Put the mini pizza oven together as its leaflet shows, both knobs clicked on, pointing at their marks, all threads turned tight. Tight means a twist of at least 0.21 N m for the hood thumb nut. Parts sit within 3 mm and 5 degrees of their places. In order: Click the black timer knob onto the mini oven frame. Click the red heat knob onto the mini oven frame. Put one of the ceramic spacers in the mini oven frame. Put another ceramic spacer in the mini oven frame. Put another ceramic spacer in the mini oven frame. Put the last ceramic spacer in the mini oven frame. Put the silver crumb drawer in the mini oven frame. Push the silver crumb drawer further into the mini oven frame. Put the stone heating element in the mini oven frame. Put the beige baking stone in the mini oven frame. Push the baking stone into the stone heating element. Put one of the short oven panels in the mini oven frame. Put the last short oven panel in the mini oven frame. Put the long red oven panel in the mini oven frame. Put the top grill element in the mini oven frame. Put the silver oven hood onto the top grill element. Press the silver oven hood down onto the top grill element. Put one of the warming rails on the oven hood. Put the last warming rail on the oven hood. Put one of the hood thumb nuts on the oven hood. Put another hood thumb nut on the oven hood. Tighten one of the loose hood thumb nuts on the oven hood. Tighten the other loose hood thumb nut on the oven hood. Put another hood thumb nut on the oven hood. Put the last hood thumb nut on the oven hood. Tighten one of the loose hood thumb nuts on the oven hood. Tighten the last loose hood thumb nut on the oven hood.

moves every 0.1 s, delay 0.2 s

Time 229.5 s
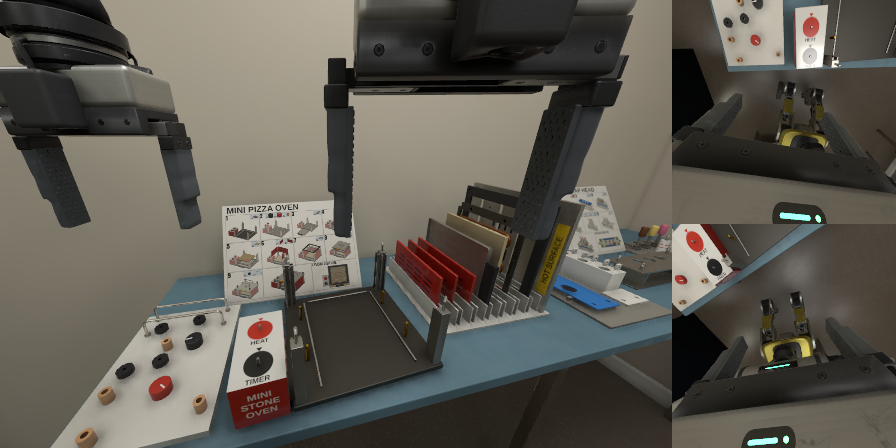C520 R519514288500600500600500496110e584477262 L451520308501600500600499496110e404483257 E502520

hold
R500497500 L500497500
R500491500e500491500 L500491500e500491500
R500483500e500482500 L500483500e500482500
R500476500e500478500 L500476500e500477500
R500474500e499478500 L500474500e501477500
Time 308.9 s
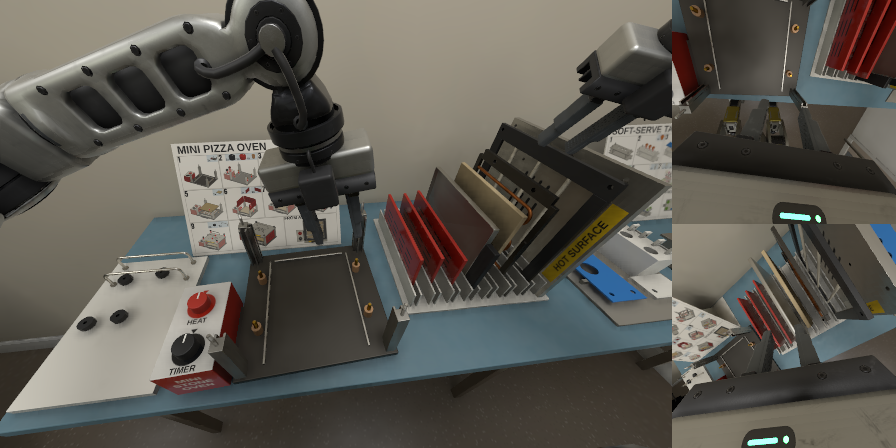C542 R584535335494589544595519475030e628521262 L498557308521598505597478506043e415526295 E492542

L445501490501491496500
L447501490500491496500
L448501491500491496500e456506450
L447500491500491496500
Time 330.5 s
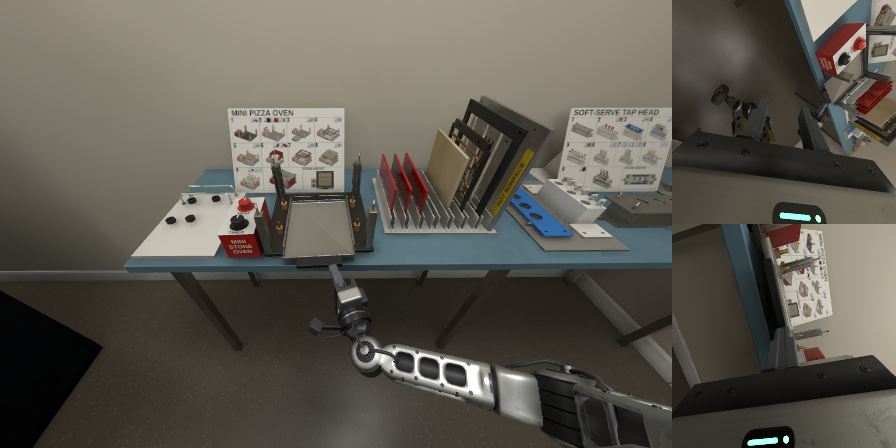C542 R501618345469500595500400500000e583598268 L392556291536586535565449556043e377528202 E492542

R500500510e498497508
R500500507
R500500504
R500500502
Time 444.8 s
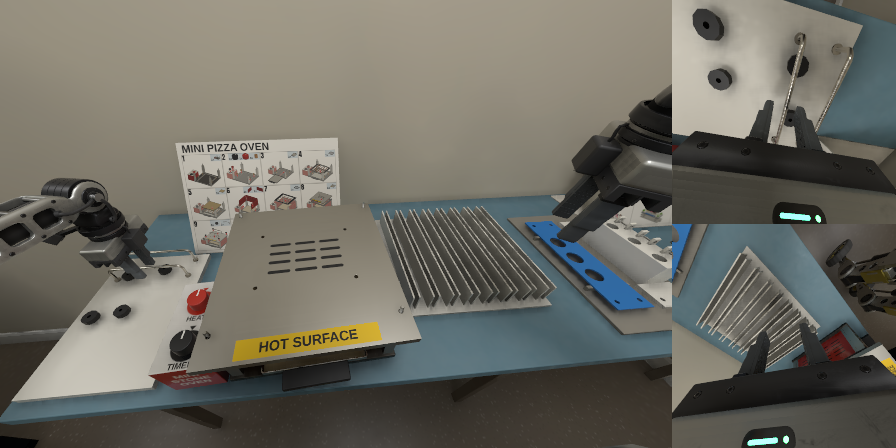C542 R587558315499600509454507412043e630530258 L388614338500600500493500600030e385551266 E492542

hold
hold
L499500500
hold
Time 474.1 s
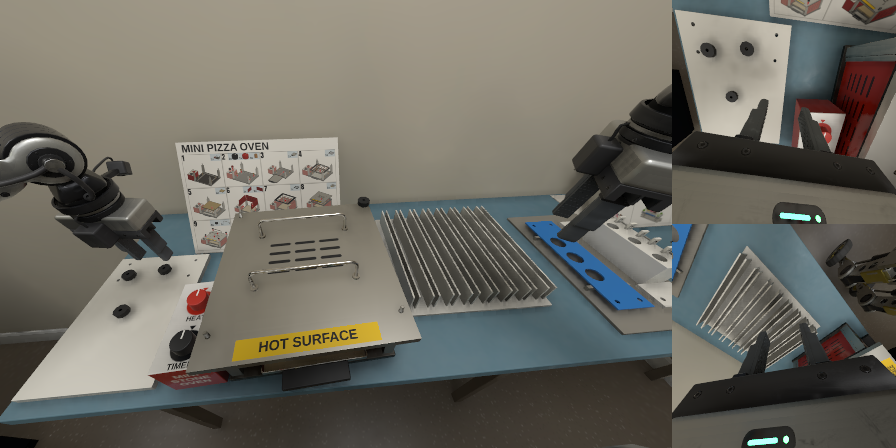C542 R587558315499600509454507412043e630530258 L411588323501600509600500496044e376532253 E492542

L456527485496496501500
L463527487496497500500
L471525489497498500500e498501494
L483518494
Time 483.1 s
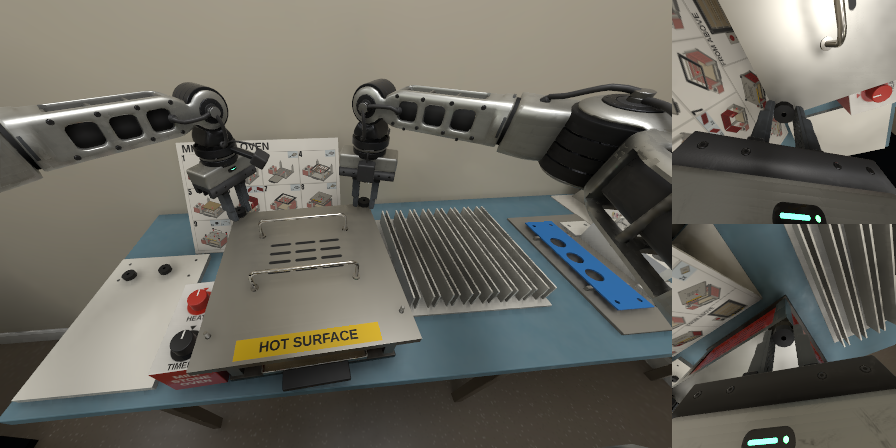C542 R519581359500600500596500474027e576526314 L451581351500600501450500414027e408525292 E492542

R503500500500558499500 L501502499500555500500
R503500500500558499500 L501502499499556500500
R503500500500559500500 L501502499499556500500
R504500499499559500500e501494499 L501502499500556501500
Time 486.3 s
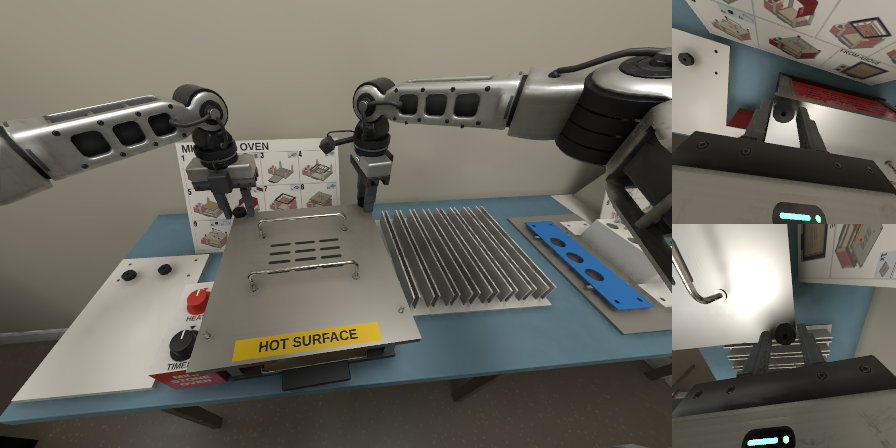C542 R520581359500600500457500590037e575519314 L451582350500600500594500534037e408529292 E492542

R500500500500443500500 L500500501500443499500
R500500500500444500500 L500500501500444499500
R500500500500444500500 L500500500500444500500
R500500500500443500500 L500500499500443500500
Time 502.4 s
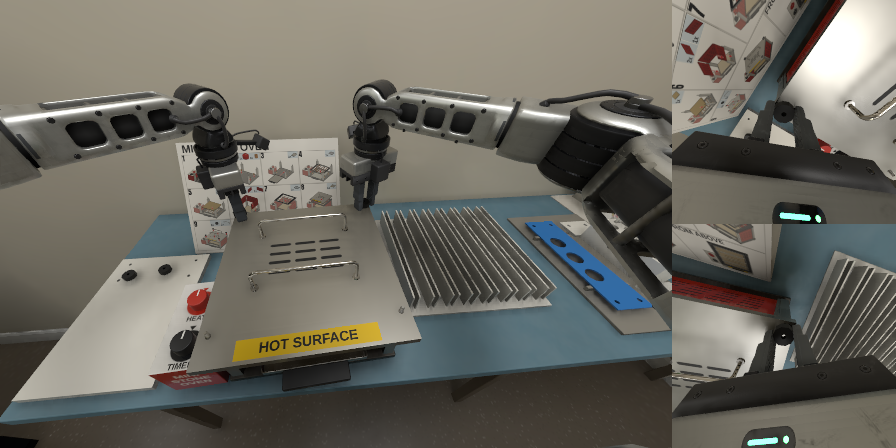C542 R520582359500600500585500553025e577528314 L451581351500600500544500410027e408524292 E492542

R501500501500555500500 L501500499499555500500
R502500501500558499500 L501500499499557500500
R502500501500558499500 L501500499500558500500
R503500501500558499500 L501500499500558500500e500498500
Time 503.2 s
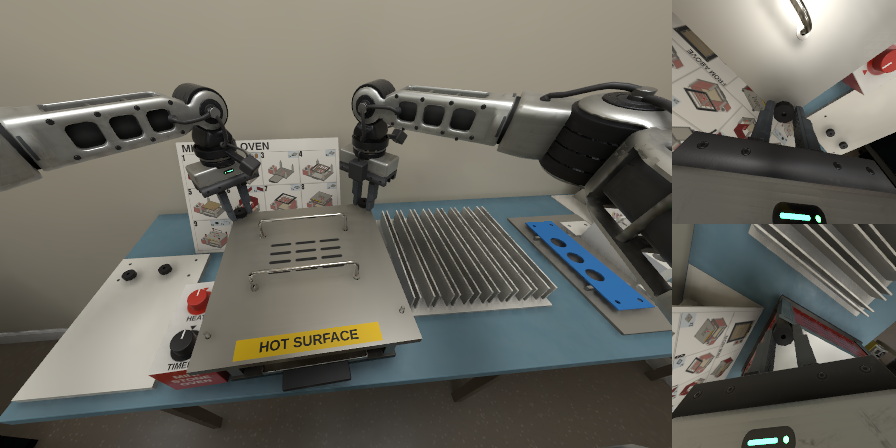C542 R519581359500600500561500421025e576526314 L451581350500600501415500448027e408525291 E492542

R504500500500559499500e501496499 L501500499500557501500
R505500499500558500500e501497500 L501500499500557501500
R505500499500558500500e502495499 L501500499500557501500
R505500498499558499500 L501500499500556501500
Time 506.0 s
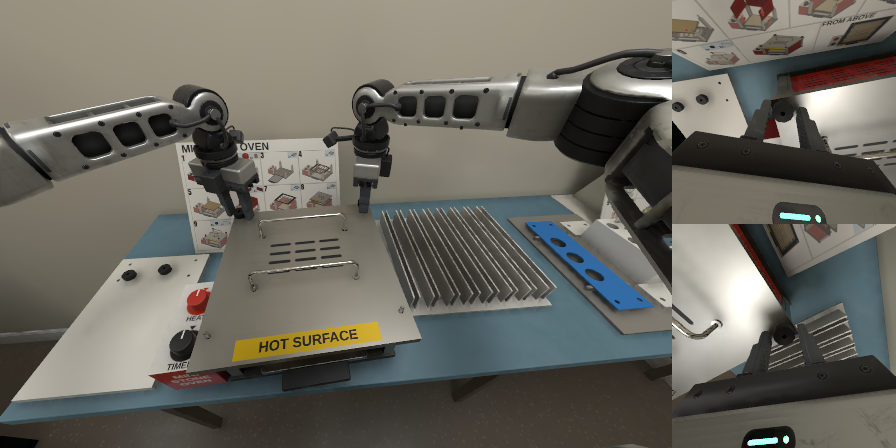C542 R520582359500600500515500599037e575519314 L451582350500600500597500475037e408529292 E492542

R500500500500443500500 L500500500500443500500
R500500500500443500500 L500500500500443499500
R500501500499443500500 L500500500500443499500
R500500500499443500500 L500499501500443500500
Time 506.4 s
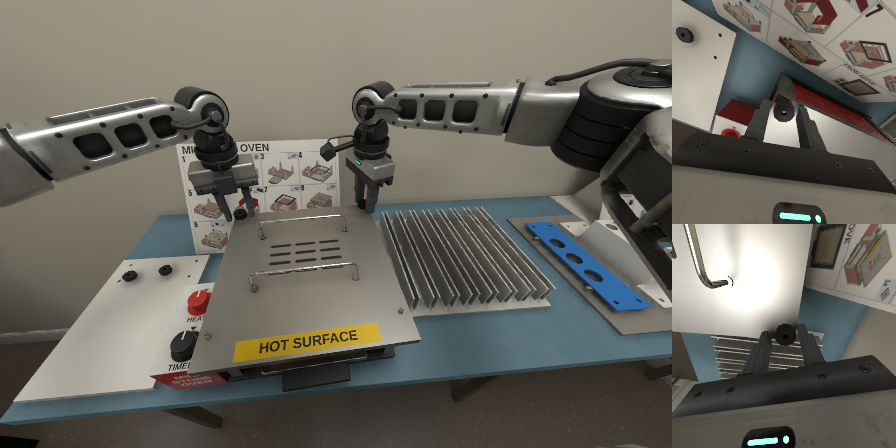C542 R520582359500600500439500579037e576521314 L451582350500600500585500553037e408529292 E492542

R500500500500444500500 L500500501500444500500e501496500
R501500500500444501500 L500500500500444500500
R501500500500443500500 L500500500500443500500
R500500501500443500500e501500499 L501500500500443500500
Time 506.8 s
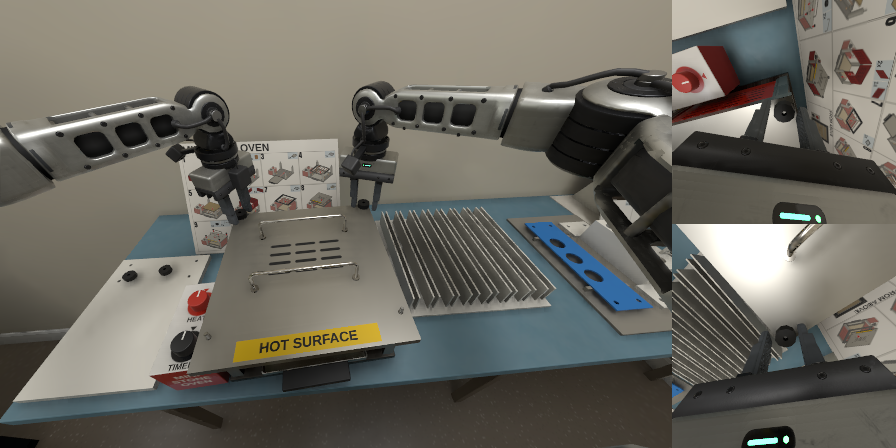C542 R520582359500600500400500507037e576523314 L451582351500600500517500599037e408528292 E492542

R499500500500443500500 L500500500501443500500
R500500500500443500500 L500500500501443500500
R500500500500443500500 L500500500500443500500
R500500500500444501500 L500500500500444499500
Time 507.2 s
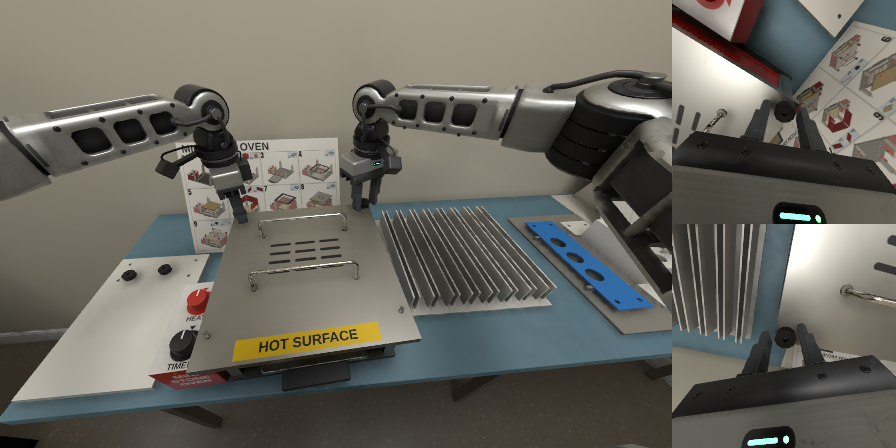C542 R520581359500600500429500430037e576523314 L451582350500600500437500578037e408527292 E492542

R500500500500444501500 L500500500500444500500e500495499
R500500500500443500500 L500500499500443500500
R500500500500443500500 L500500500500443500500
R500500500500443500500 L500500500500443500500
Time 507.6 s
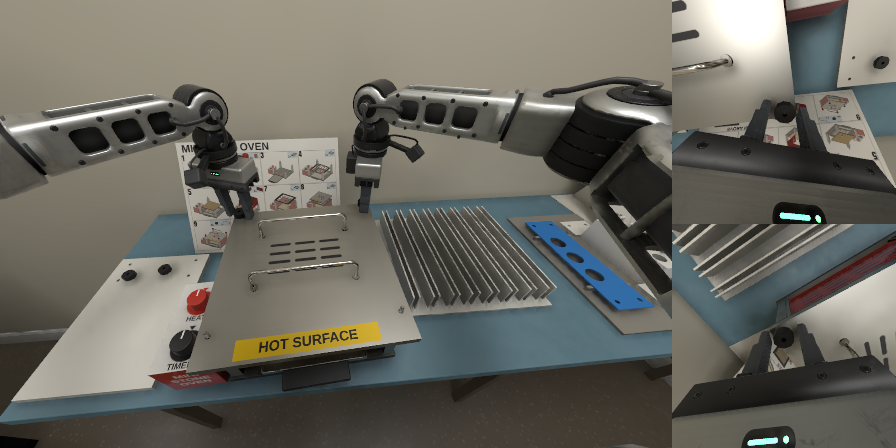C542 R520581359500600500505500400037e577525314 L451581350500600500400500505037e408526292 E492542

R500500500500443500500 L500500500500443500500
R500500500500443500500e498499501 L500500500500443500500
R500500500500443500500 L500500500500444500500
R500500500500443500500 L500500500501444500500
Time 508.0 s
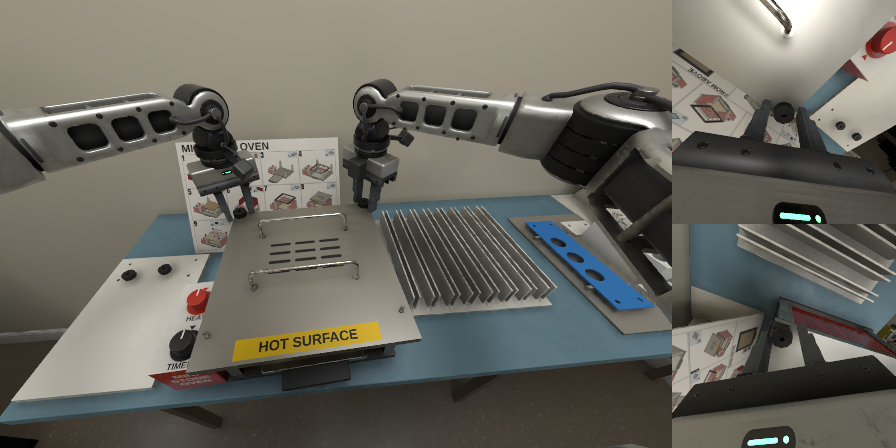C542 R520581359500600500578500438037e576526314 L451582350500600500430500428037e408525292 E492542

R500500500500444500500 L500500500500443500500
R500500500500444500500 L500500500500443499500
R500500500500447500500 L500500500500447500500e501495500
R500501500500466500500 L500500500500467500500
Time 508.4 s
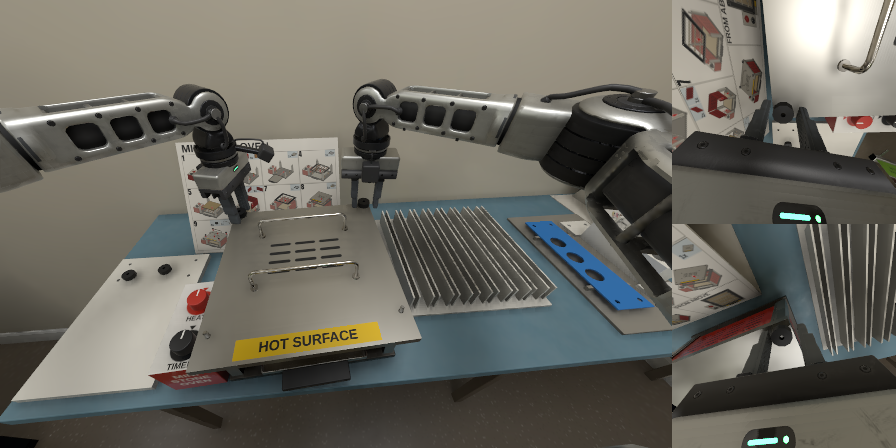C542 R520581359500600500599500517037e577527314 L451581350500600500507500400037e408525292 E492542

R500500500500488500463 L500500500500488500463
L500500500
hold
hold
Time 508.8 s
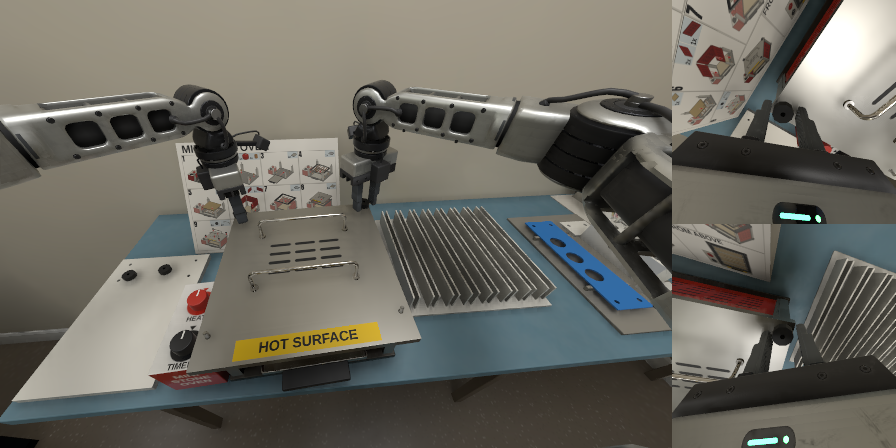C542 R520582359500600500584500555025e577527314 L451582351500600500546500411027e408524292 E492542

R501499501500504500500 L500500499500504500500
R501500501500523500500 L500500499499524500500
R501500501500544499500 L500500499499546500500
R501500501500554499500 L500500499500556500500
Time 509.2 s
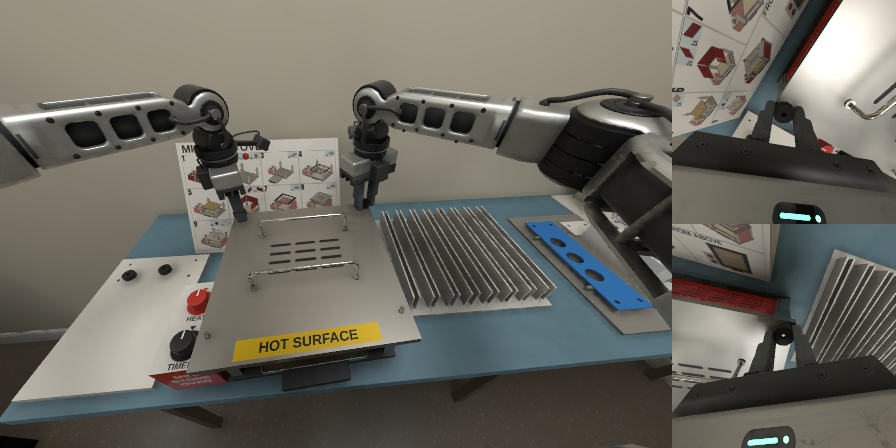C542 R520582359500600500590500543025e577527314 L451582351500600500533500406027e409524292 E492542

R502500501500556499500e499496500 L500500499500558500500
R502500501500557499500 L500500499500558500500
R503500501500557499500 L500500499500558501500
R503500501500557499500 L500500500500558501500
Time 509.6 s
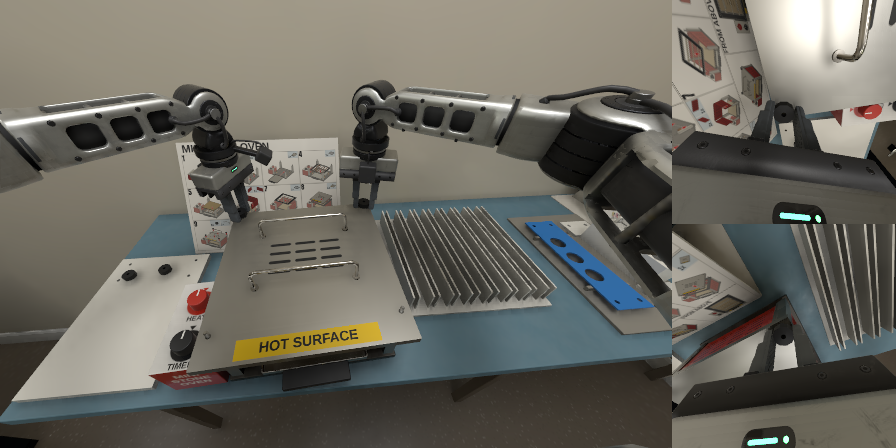C542 R519582359500600500594500465025e576526314 L451582350500600500452500412027e408525292 E492542

R504500501500557499500 L500500500500558501500
R504500501500557499500 L500500500500557500500
R504500500500557499500e501494499 L500500500500557501500
R504500500500556499500 L500500500500558501500
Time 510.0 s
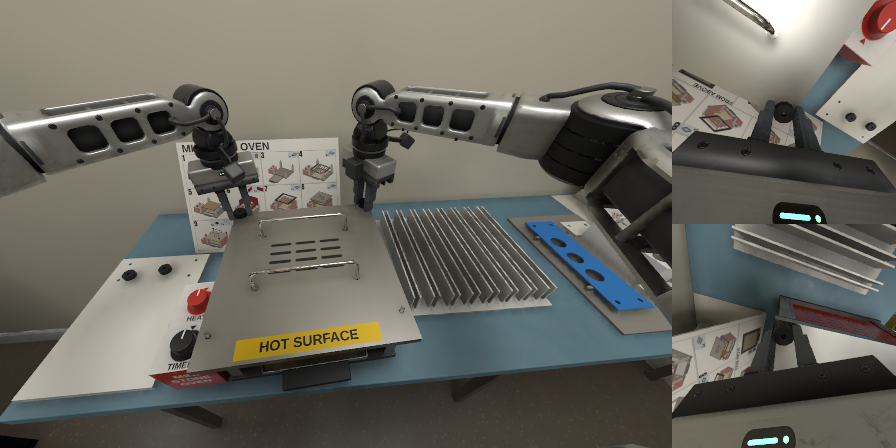C542 R519582359499600500538500407025e576526314 L451582350500600500402501479027e408526291 E492542

R505500499499556499500 L501500500500558501500
R505500499499557499500 L501500500500558501500
R505500498499557499500 L501500500500558501500
R504500498499557500500 L501500500500557501500
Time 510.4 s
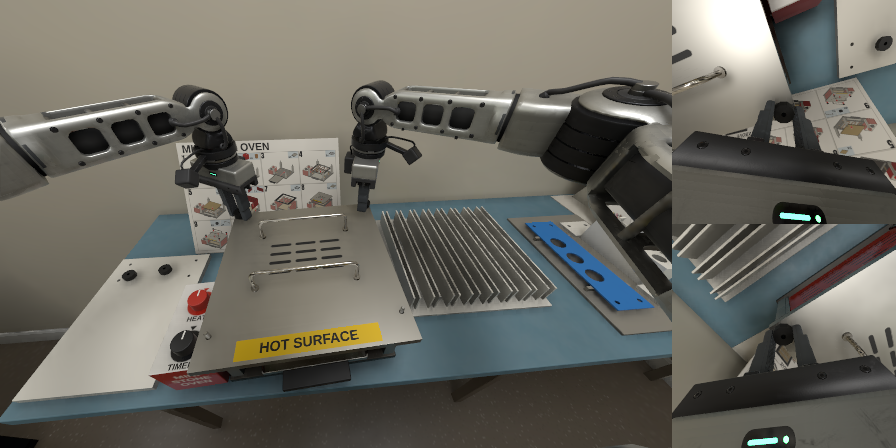C542 R519582359500600500458500409025e576524314 L451582350500600500420500561027e408528291 E492542

R504500497499557500500 L501500500500557500500
R504500497499556500500 L501500500500558500500
R504500496499556499500e500494499 L502500499500558500500e500498500
R503500496499556500500e500492499 L502500499500558500500
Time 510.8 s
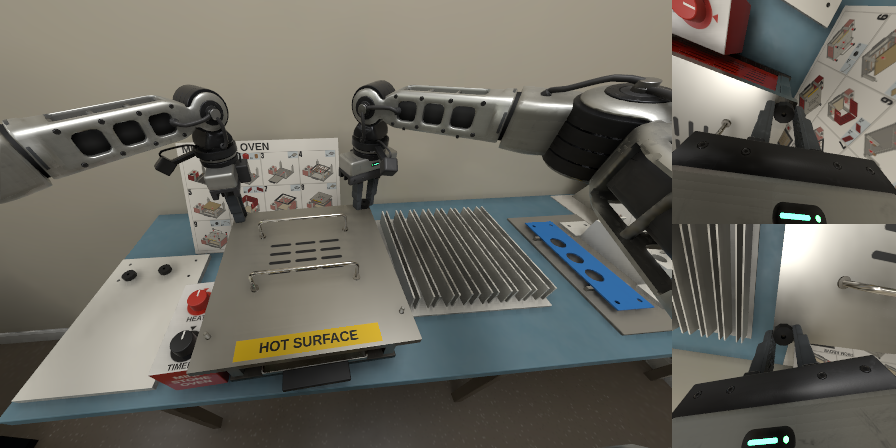C542 R519582360499600501405500470025e576524314 L450582350500600500494500600027e408528292 E492542

R503500496499555500500 L502500499500556500500
R502500496498548500500 L502500499500548500500
R502500496499541500500 L502500499500541500500
R501500496499537500500 L501500499500537500500
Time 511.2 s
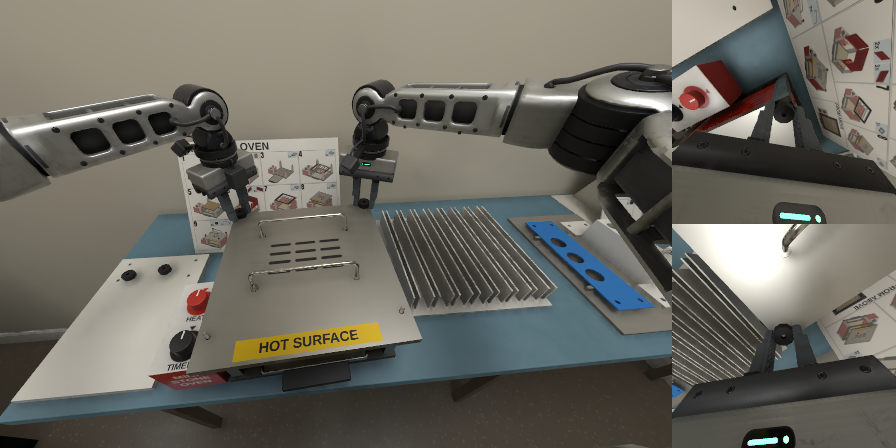C542 R520582360500600501411500545025e576521314 L451582350500600500567500575027e408528292 E492542

R501500497499536500500 L500500500500535500500
R501500497499536500500 L500500500500535500500
R500500497499537501500 L501500500500536500500
R500500497499537501500 L501500500500536500500
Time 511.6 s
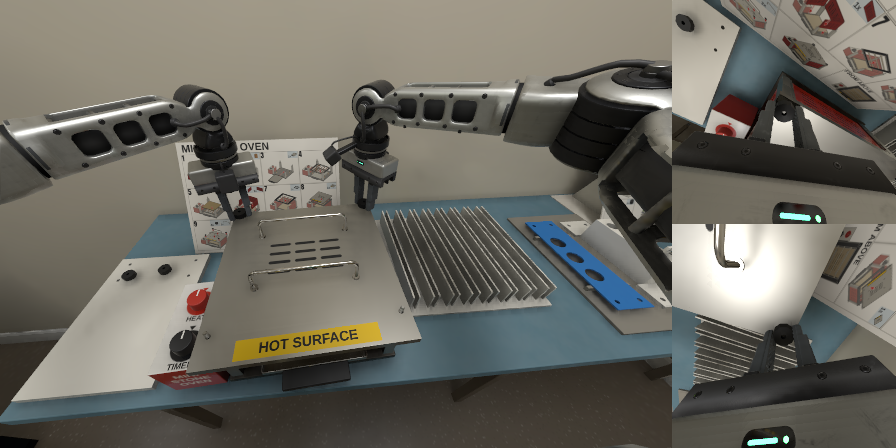C542 R520582360501600501445500583025e575520314 L451582350500600500595500530025e408528292 E492542

R500500498499535500500 L501500500500534500500
R500500498499523500500 L501500500500522500500
hold
hold
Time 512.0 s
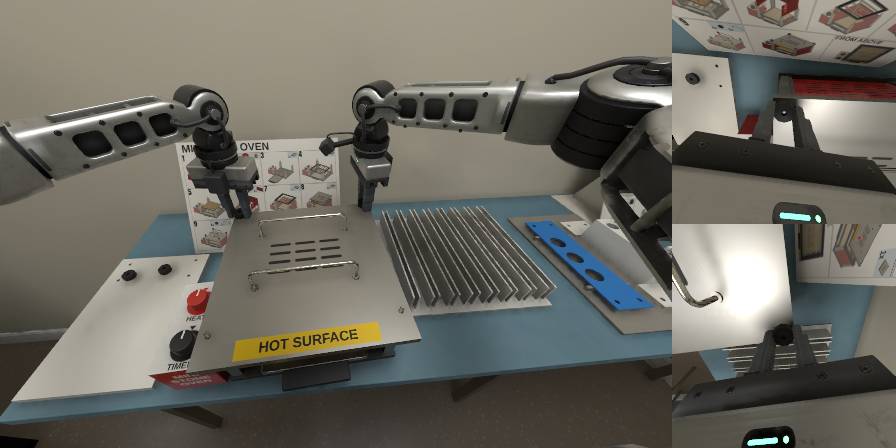C542 R520582359500600500485500599025e575520314 L450582350500600500599500488025e408529292 E492542

hold
R500500500500500500500
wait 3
R500500500500500500515 L501500500500502500515
hold
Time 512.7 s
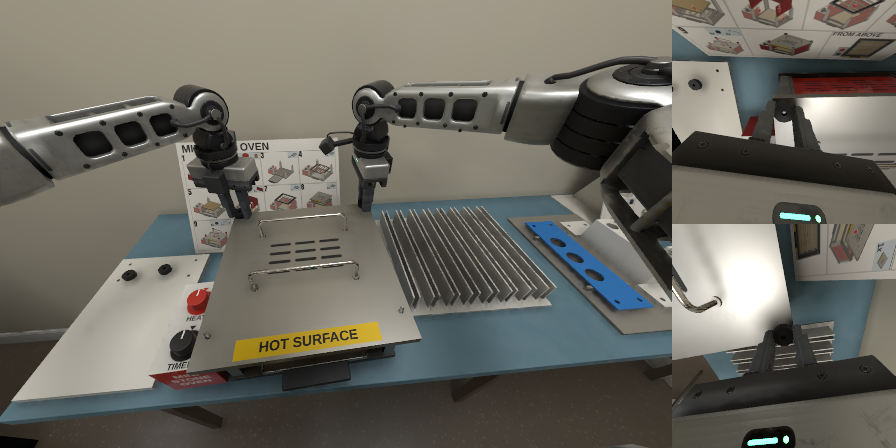C542 R520582360500600500485500599025e575520314 L450582350500600500599500487025e408529292 E492542

hold
hold
hold
hold
R500494499500501500500 L500494500
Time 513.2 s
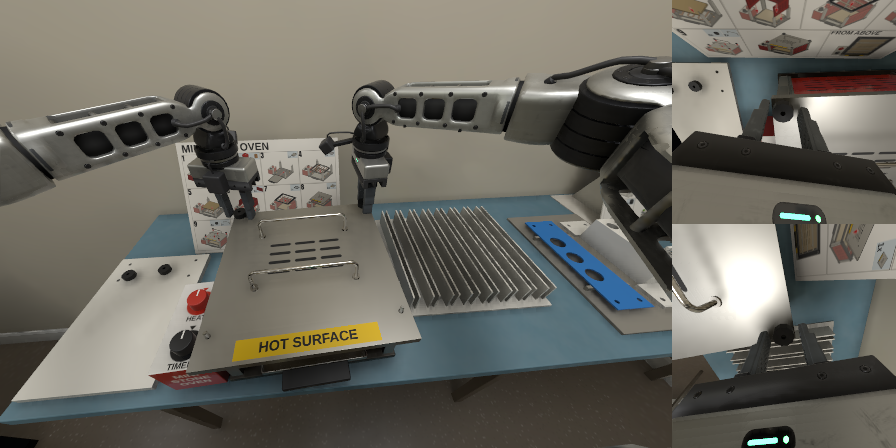C542 R520582360500600500485500599040e575520314 L451582350500600500599500485040e408529292 E492542

R501488498 L498487498501499499500
R506480495499496500500 L493478492501496498500
R513475491499488500503 L486472485500493496503
R520474486500478500500 L478470476501490493500
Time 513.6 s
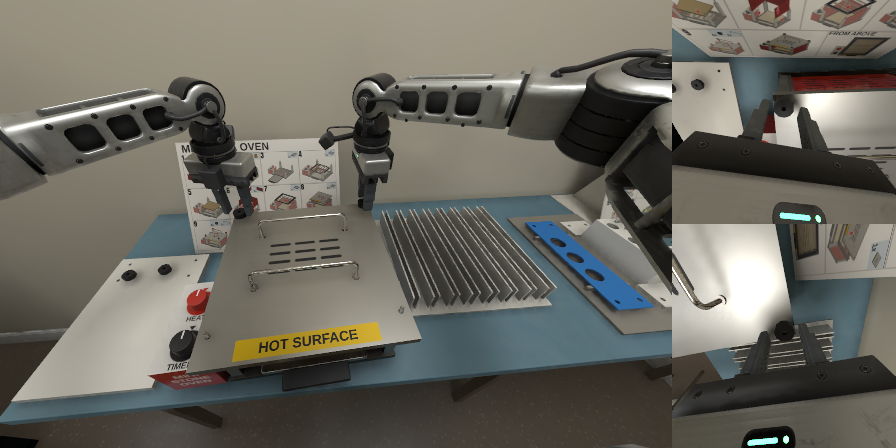C542 R521576358500600500481500598041e576518313 L449575348502600501599498489040e406527290 E492542

R526477482500470499500 L471472468501487492500
R529478480500466498500 L468474465501485491500
R530479479499465499500 L468475464501485491500
R531480479499465499500 L467476464501485491500
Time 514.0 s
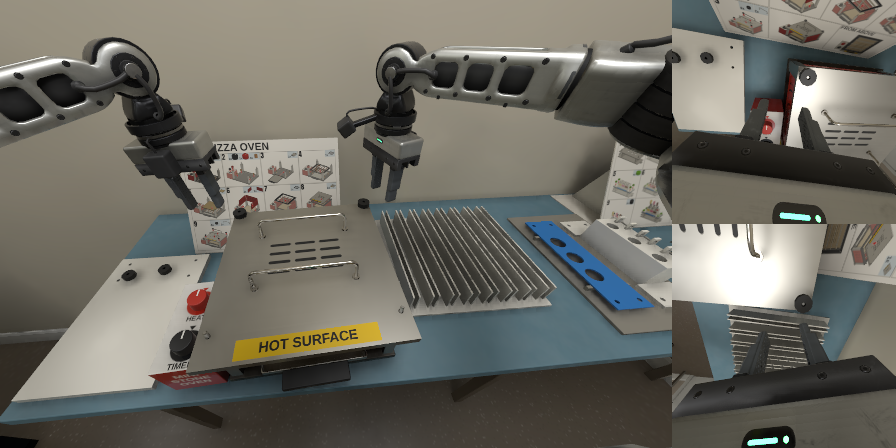C542 R531567351502600501446500584043e588514308 L438564337512599504599488506043e391524277 E492542

R531480479499465499500 L467477464501485491500
R530481479499465498500 L466483464501485490500
R530482479500465498500 L464490463502485491500
R531487479500465499500 L463496462503486492500
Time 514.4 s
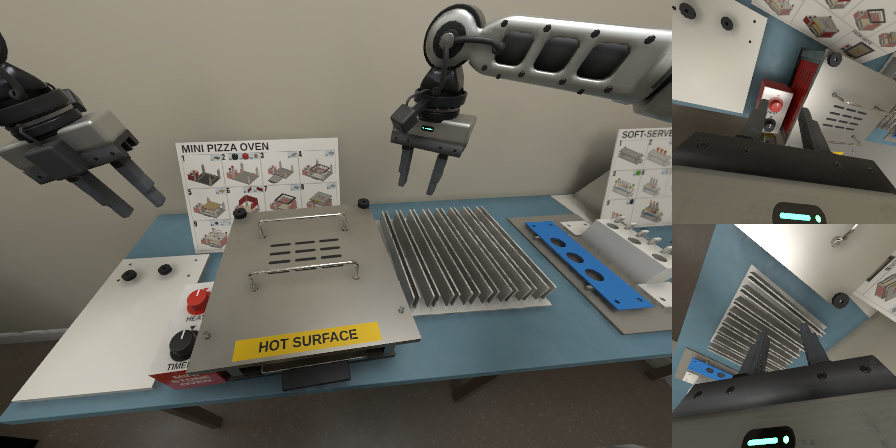C542 R544558342503600501411502546043e601513300 L423555321524597510593474527043e378526256 E492542

R532492478500466499500e528504475 L464499462503486492500
R533499478500466499500 L464502463503485492500
R533502478501465499500 L463505463504485492500
R534504477501465499500 L464506464505486493500
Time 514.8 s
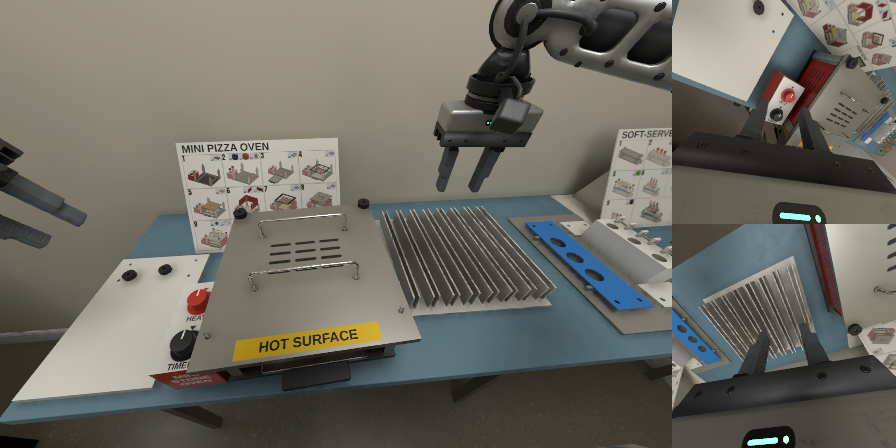C542 R558554333503600504400503496043e613515289 L407554305532592521581461545043e372530229 E492542

R534504476501465499500 L467507467505487494500
R534505477501465499500 L475506476503490495500
R533504478501465499500 L484504485501494497500e507509480
R532504478500467499500e516517463 L492502494
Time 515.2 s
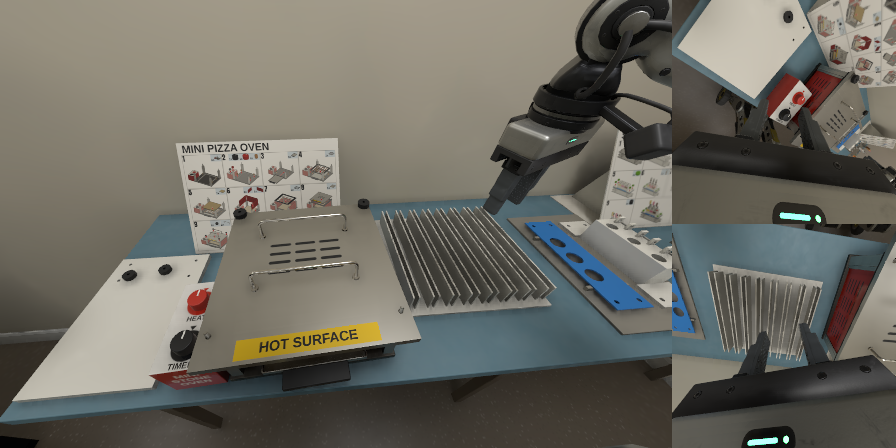C542 R572556322501600507416505446043e624523274 L394557292536587534567450556043e376533205 E492542

R529504480500470499500 L498500498e501503499
R521503485501477499500 L500500500500500500500
R513502491500485500500
R506500496500493500500
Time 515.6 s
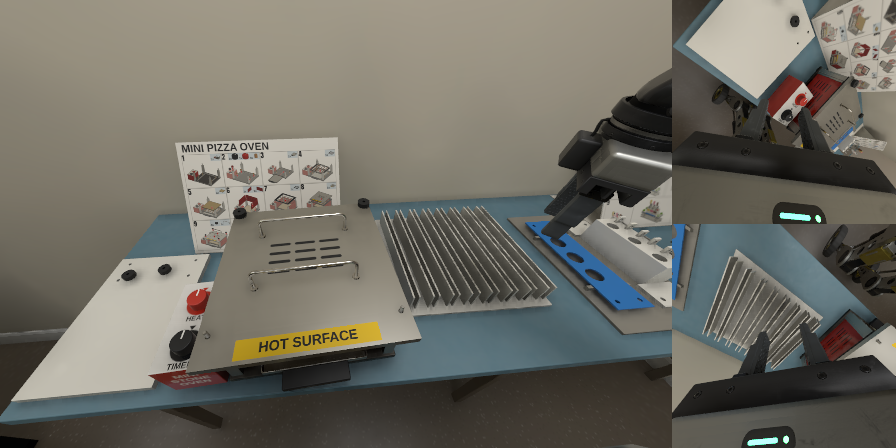C542 R584557314499600509446507416043e629530259 L392557290536586535565450557043e376534203 E492542

L500500500
hold
hold
hold
hold
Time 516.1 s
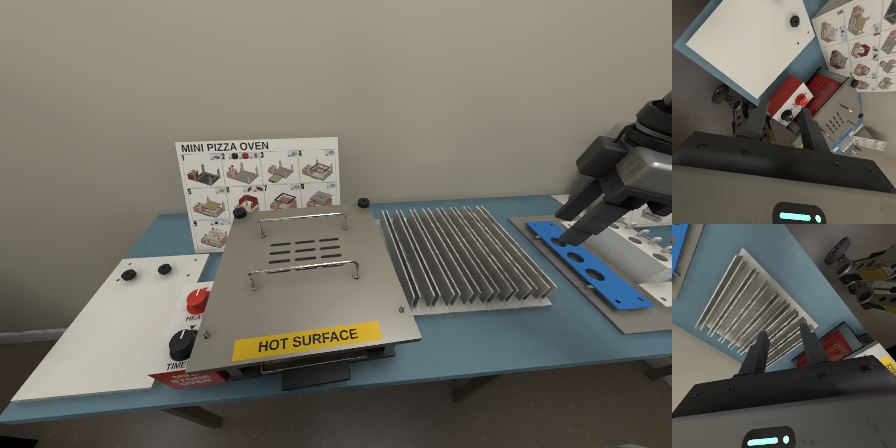C542 R586557313499600509451507413043e630531257 L392557290536586535565450557043e376534203 E492542

E509500
E532500
E563500
E588500
E595500
